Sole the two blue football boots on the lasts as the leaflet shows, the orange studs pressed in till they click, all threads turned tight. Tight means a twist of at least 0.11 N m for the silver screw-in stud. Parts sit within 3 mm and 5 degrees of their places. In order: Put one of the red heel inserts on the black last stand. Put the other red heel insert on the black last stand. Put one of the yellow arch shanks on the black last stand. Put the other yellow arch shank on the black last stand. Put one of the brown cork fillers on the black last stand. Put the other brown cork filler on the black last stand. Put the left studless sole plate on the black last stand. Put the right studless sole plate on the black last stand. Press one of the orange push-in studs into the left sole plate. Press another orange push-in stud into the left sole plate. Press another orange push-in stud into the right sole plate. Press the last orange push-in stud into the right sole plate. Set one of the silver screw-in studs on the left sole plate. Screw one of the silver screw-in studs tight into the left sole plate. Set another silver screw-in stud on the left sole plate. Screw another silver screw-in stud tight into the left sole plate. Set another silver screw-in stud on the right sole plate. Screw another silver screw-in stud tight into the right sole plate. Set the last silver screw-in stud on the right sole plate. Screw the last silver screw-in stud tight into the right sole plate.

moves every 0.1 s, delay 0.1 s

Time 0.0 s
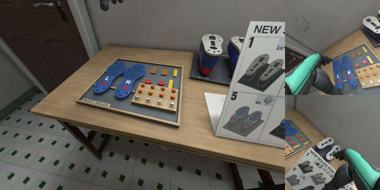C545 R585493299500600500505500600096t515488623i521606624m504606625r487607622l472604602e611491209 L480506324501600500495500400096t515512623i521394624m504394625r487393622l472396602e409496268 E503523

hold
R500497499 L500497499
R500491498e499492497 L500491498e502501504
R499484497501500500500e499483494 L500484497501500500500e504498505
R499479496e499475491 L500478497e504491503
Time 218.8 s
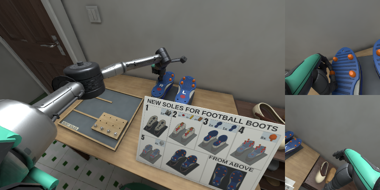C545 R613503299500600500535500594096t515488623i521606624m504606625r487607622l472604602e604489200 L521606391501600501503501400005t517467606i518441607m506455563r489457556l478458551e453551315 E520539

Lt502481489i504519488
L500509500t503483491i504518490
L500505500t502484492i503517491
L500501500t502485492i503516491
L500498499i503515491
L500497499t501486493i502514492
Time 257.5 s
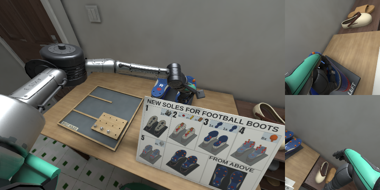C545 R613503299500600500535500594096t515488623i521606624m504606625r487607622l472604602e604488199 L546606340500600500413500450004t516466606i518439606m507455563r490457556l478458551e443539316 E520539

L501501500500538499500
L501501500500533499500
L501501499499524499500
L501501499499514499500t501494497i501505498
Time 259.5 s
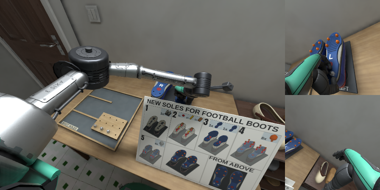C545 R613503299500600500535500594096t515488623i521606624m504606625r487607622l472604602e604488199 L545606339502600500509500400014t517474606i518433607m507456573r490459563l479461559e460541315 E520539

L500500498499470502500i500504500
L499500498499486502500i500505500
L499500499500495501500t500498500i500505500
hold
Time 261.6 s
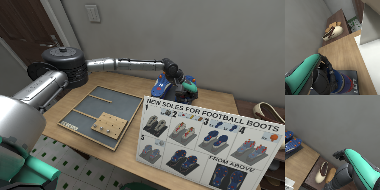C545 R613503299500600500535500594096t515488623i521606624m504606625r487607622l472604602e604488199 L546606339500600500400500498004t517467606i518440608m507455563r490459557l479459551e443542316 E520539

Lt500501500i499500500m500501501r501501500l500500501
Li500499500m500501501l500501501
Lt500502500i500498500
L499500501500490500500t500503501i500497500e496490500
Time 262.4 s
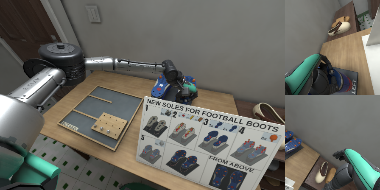C545 R613503299500600500535500594096t515488623i521606624m504606625r487607622l472604602e604488199 L546606340500600500405500470012t517473607i518434607m507457566r491460558l479460553e442539316 E520539

L500500500500458500500i499497500m500500506r500501504l500499504
L500500500500453500500r500501503l500500503
L500500500500447500500r500500502l500500503e530504499
L500500499500445501500r500500502
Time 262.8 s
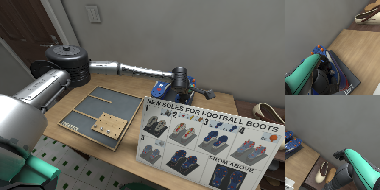C545 R613503299500600500535500594096t515488623i521606624m504606625r487607622l472604602e604488199 L545606339501600499443500418015t517474607i517431607m507457573r490461564l479460557e445540316 E520539

L500500499501444501500r500499502l500501502e547506493
L500500499500444501500t500497499i500502500r500499501l500500501
L500499499500447501500t501493498i501506499m500500497r500499498l500500498
L500500498500463502500t501489496i501509497r500500497l501500497
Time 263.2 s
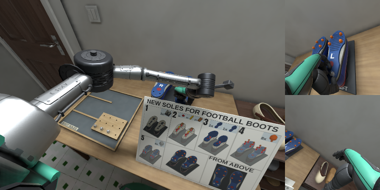C545 R613503299500600500535500594096t515488623i521606624m504606625r487607622l472604602e604488199 L545606339503600500521499402013t517472606i517431607m507457574r490460565l478461559e462543314 E520539

L500500498500480502500t501490496i501509496m500500497r500500497l501499497e521502492
L499500499499492501500t501492497i501507497m500500497r500500497l501499498
Lt501493498i501505499m500500497r500500497l501499498
Lt501492497m500500497l500500498
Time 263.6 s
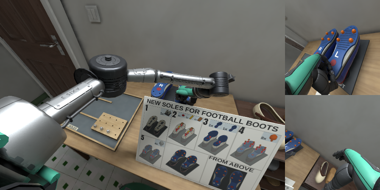C545 R613503299500600500535500594096t515488623i521606624m504606625r487607622l472604602e604488199 L545606339501600500547499412004t518466605i518438605m507457569r490460562l479460556e472545310 E520539

Lt501491496i501507498m500500497r500500497l500500498
L499500501500503500500t501488494i501509496m500500497l500500498
L499501501500522500500t502482490i503515492m500500497r499499498l500499498
L499501502500542500500t502481489i503516491m500499498r499499498l500499498e463491513
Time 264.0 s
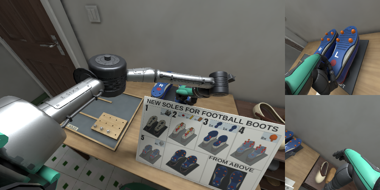C545 R613503299500600500535500594096t515488623i521606624m504606625r487607622l472604602e604488199 L545606339501600500542500409003t517466605i518439606m507457566r491460559l479460553e472545311 E520539

L499501502500553500500t503480488i504518490m500499498
L499501502500556500500r500499499l500499499e453490511
L500502501500556500500m500499499
L500502501500555500500r500498499
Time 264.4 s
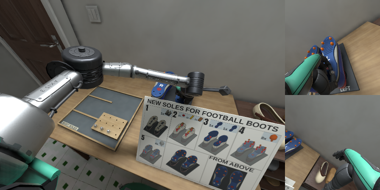C545 R613503299500600500535500594096t515488623i521606624m504606625r487607622l472604602e604488199 L546606339501600500467500405003t518466606i518439607m507456563r490459557l478458551e455541316 E520539

L500502500500550500500e471493501
L500502500500545500500e483490500
L501502500500542499500
L501502500500539499500
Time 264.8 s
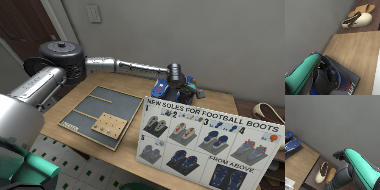C545 R613503299500600500535500594096t515488623i521606624m504606625r487607622l472604602e604489199 L546606340500600500414500449004t519466606i518439607m507455563r490457556l478458551e443538316 E520539

L501502500500537499500
L501502499500531499500
L501502498500524499500
L501502498500517500500
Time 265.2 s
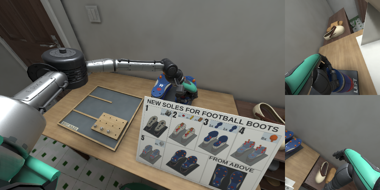C545 R613503299500600500535500594096t515488623i521606624m504606625r487607622l472604602e604489199 L546606340501600500400501495004t522466606i518439607m507455563r490457556l478458551e442542316 E520539

L501502497500510500500
L501502497500505500500
Lt496480487i504519488
hold
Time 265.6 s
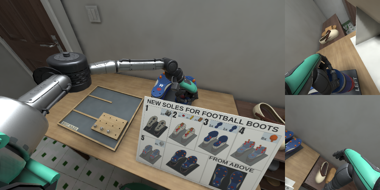C545 R613503299500600500535500594096t515488623i521606624m504606625r487607622l472604602e604489199 L546606340501600501400501506004t523466606i518438608m507455563r490457556l478458551e444545316 E520539

hold
Lt498487493i503512493
Lt499498499i500502499
Lt500501500i500499500
Lt500502500i499498500
Lt501503500i500497500
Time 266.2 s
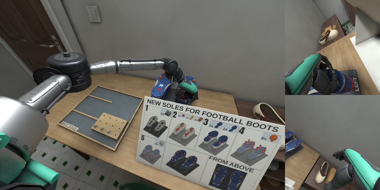C545 R613503299500600500535500594096t515488623i521606624m504606625r487607622l472604602e604489199 L546606340501600500400501507004t523466606i518438607m507455563r490457556l478458551e444545316 E520539

Lt500503501i499497500
Lt498506500i499495500m500501503r500501502l500501502
Lt496505500i499497500m500501506r500503504
Lt495505500r500502506l501502505
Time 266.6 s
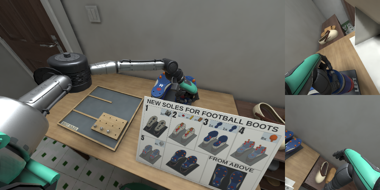C545 R613503299500600500535500594096t515488623i521606624m504606625r487607622l472604602e604488199 L546606339501600500400501507010t523469606i517434608m507455563r490457556l478458552e444545316 E520539

Lt496502500m500500506r500501503l500501504
L500497500m500500506r500500502l500500503
L499488501r500500502l500500502
L495481503500498500500e493488501
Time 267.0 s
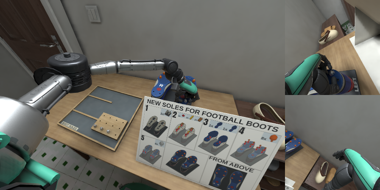C545 R613503299500600500535500594096t515488623i521606624m504606625r487607622l472604602e604488199 L546606339501600500400501507014t518474606i517433608m507456571r490460561l478460556e444545316 E520539

L485481507500496500500r500500502l500500502e485486501
L472486511500495500500r500500502l500500501e474490499
L459491514500493500500r500500502e463493496
L450494514500491500500r500500502l501501501e456494493
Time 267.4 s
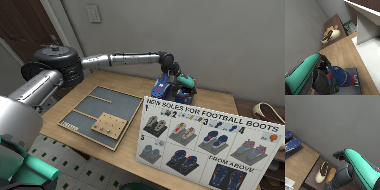C545 R613503299499600500535500594096t515488623i521606624m504606625r487607622l472604602e604488199 L540599342501600501400501503014t517474606i517433608m507456574r490460564l478460558e437540316 E520539

L446498511499490500500e453496489
L445500507499490500500e453497485
L445500503500489501500
L444503499500489501500
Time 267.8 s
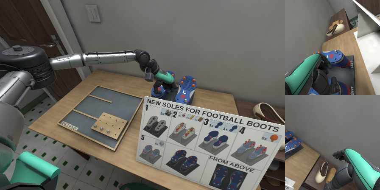C545 R613503299500600500535500594096t515488623i521606624m504606625r487607622l472604602e604488199 L517597347501600501401502488014t517474606i517433608m507456574r490460566l479461559e417538311 E520539

L445506496499489500500
L446509493499489500500
L448513488499489501500
L450517484499490501500
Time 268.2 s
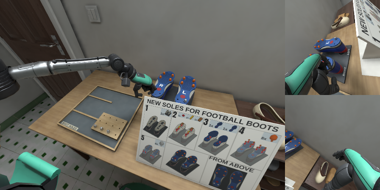C545 R613503299500600500535500594096t515488623i521606624m504606625r487607622l472604602e604488199 L494600346501600501404502472014t517474606i517433608m507456574r490460566l479461559e397538299 E520539

L453520479500490501500
L456521476500490501500
L458521472499490500500
L459521469499490500500
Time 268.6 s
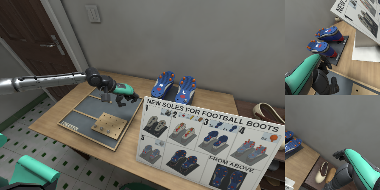C545 R613503299500600500535500594096t515488623i521606624m504606625r487607622l472604602e604488199 L473608337501600501410501457014t517474606i517433608m507456574r490460566l479461559e383539283 E520539

L461521467500491500500
L464521466500491501500e483496455
L466522466499491501500e488497457
L473523472499493500500
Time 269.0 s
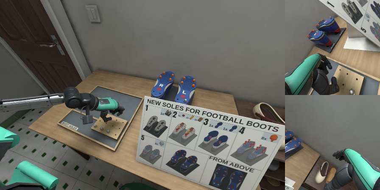C545 R613503299500600500535500594096t515488623i521606624m504606625r487607622l472604602e604488199 L456617323500600501417501445014t517474606i517433608m507456574r490460566l479461559e374537263 E520539

L484523484
L493520493
L499510499
L500503500
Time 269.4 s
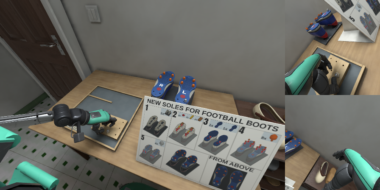C545 R613503299500600500535500594096t515488623i521606624m504606625r487607622l472604602e604488199 L448627316501600500420501440014t517474606i517433608m507456574r490460566l479461559e372536256 E520539

hold
hold
L500508500
L500516501
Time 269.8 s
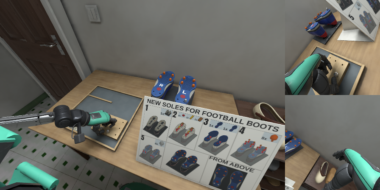C545 R613503299500600500535500594096t515488623i521606624m504606625r487607622l472604602e604488199 L448628315500600500420500440014t517474606i517433608m507456574r490460566l479461559e372536256 E520539

L499516501
L499511500
L500506499
hold
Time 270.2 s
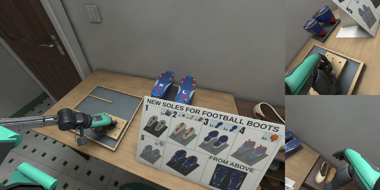C545 R613503299500600500535500594096t515488623i521606624m504606625r487607622l472604602e604488199 L448634316500600500420500440014t517474606i517433608m507456574r490460566l479461559e373537260 E520539

L500499500
Lt500497500i500502500
Lt500495500i500505500
L500500500
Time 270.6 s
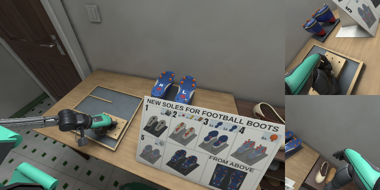C545 R613503299500600500535500594096t515488623i521606624m504606625r487607622l472604602e604488199 L448634316500600500420500440014t517473606i517433607m507456574r490460566l479461559e373537260 E520539

Lt500497500i500505500
Lt500498500i501505500
Li501505500
Lt500498500i501505500
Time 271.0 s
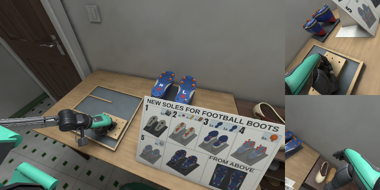C545 R613503299500600500535500594096t515488623i521606624m504606625r487607622l472604602e604488199 L448634316500600500420500440006t517469606i518439608m507456574r490460566l479461559e373537260 E520539

Lt500500499i500501499
Lt500497498i500503498m500500498r500500498l500500498
Lt501493496i501506496m500500497r500500497
L500499500l501500497
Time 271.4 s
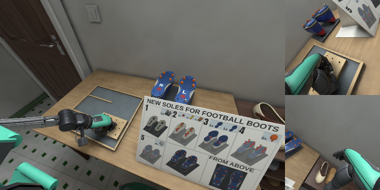C545 R613503299500600500535500594096t515488623i521606624m504606625r487607622l472604602e604488199 L448634316500600500420500440005t517469606i518441608m507456574r490460566l479461559e373537260 E520539

L500495500t501493497i502508496m500500497r500500497
L500491500m500500497r500500497l501499498
L500488500m500500497l500500498
L500486500m500500497r500500497l500500498
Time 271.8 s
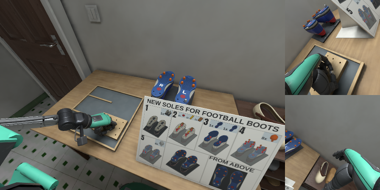C545 R613503299500600500535500594096t515488623i521606624m504606625r487607622l472604602e604488199 L448632316500600500420500440004t518467606i519441608m507456569r490460562l479460556e373537259 E520539

L501481501
L503477503500499500500m500500497r500499497l500499498
L508477509500495500500
L514479517500491500500m500500497r500499498l500499498
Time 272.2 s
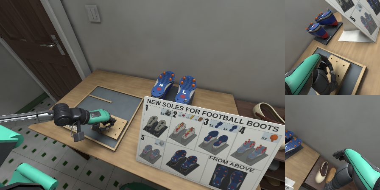C545 R613503299500600500535500594096t515488623i521606624m504606625r487607622l472604602e604488199 L448624316500600500421500439004t518467606i519441608m507456566r490460559l479460554e372535255 E520539

L522478527500487500500
L528475533500484500500
L530474535500483500500m500499499r499499499l500499499
L530474534500483500500
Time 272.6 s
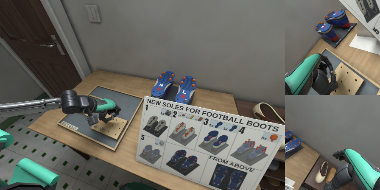C545 R613503299500600500535500594096t515488623i521606624m504606625r487607622l472604602e604488199 L457615326501600500433500426004t518467606i519441608m507456563r490459557l478459552e374537264 E520539

L532473531500483500500
L534473528501483500500r500498499e526496546
L536475525501482501500
L537478522501482501500
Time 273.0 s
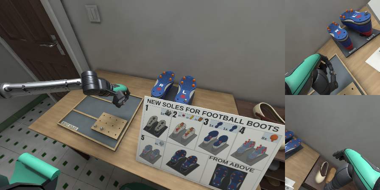C545 R613503299500600500535500594096t515488623i521606624m504606625r487607622l472604602e604488199 L471603340501600500454500411004t518467606i519441608m507455563r490458556l478458551e383538283 E520539

L538482518500482500500
L539484515500482500500
L540486511500482500500
L540487508501482500500
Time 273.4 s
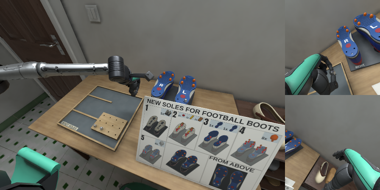C545 R613503299500600500535500594096t515488623i521606624m504606625r487607622l472604602e604488199 L487595348501600500479500402004t518467606i519441608m507455563r490457556l478458551e399535301 E520539

L542490505501482500500
L543495502500482500500e557495523
L543500497500483500500
L543503494501483500500
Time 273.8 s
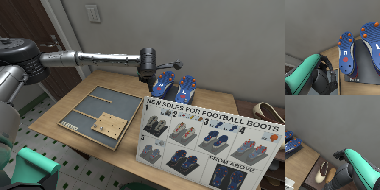C545 R613503299500600500535500594096t515488623i521606624m504606625r487607622l472604602e604488199 L505591350501600500506500400004t518467606i519441608m507455563r490457556l478458551e421533313 E520539

L545507490500483500500
L546508489500483500500
L542510489501483500500e558507497
L536512489501485500500e551507494
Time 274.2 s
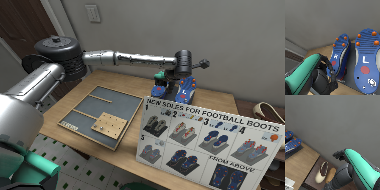C545 R613503299500600500535500594096t515488623i521606624m504606625r487607622l472604602e604488199 L524593347501600500531499405004t518467606i519441608m507455563r490457556l478458551e447536316 E520539

L526514492500490500500e537509493
L517516494500495500500e523510494
L508509497
hold
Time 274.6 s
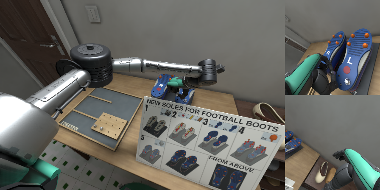C545 R613503299500600500535500594096t515488623i521606624m504606625r487607622l472604602e604488199 L536600344501600500546500411004t518467606i519441608m507455563r490457556l478458551e463539314 E520539

hold
hold
L500502501
L500505501
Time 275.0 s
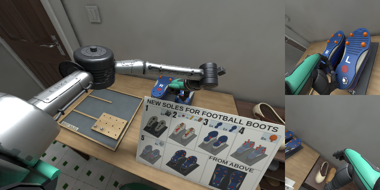C545 R613503299500600500535500594096t515488623i521606624m504606625r487607622l472604602e604489199 L537601343501600500546500411004t518467606i519441608m507455563r490457556l478458551e464540314 E520539

L499506500
L499505500
hold
hold
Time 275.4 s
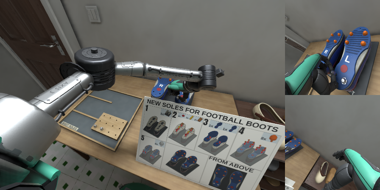C545 R613503299500600500535500594096t515488623i521606624m504606625r487607622l472604602e604489199 L537603343501600500546500411004t518467606i519441608m507455563r490457556l478458551e464541314 E520539

hold
L500502499
L500505500
L500506500
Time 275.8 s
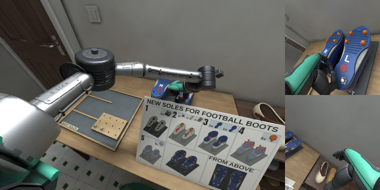C545 R613503299500600500535500594096t515488623i521606624m504606625r487607622l472604602e604489199 L537604343501600500546500411004t518467606i519441608m507455563r490457556l478458551e464542314 E520539

L500505500
L500503500
L500501500
hold
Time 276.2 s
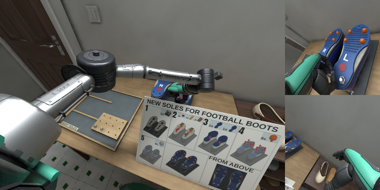C545 R613503299500600500535500594096t515488623i521606624m504606625r487607622l472604602e604489199 L537606343501600500546500411004t518467606i519441608m507455563r490457556l478458551e464543313 E520539

hold
L500500501500522500500t501491496i501511494
L501500501500545500500e462489510
L500501501500554500500t502491496i502512493
L500501500500555500500e454491505
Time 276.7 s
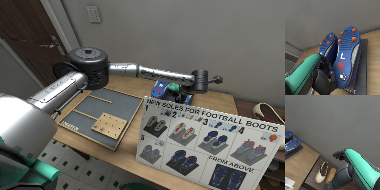C545 R613503299499600500535500594096t515488623i521606624m504606625r487607622l472604602e604489199 L537606344501600501517500401004t518467606i518441608m507455563r490457556l478458551e457540315 E520539

L501501500500556500500
L502501499500555500500
L501501499499549499500e476492499
L501501498499543499500
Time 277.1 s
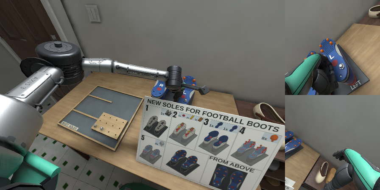C545 R613503299500600500535500594096t515488623i521606624m504606625r487607622l472604602e604488199 L538605344500600501440500420004t519467606i520441608m507455563r490457556l478458551e440538316 E520539

L501501498500539499500
L501501498500537499500
L500500498500536500500
L501500498500534500500
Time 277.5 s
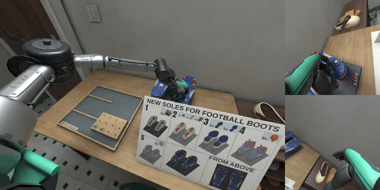C545 R613503299500600500535500594096t515488623i521606624m504606625r487607622l472604602e604488199 L538605344500600500406500467004t519467606i520441608m507455563r490457556l478458551e435536316 E520539

L501500498500526499500
L500500498500516499500t501493497i501509495
Lt500497499i500503498
Lt500501500i500499500
